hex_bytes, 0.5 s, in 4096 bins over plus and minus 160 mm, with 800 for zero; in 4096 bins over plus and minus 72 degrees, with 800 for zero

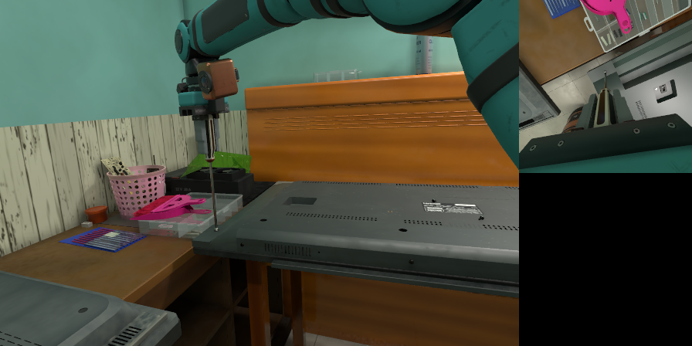R -119 87 748, 1 100 0, 55 -1 83, 28. Camera 320, -1 20 98, 100 5 0

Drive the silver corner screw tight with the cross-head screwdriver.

8037F58007FC7F88BDFFF
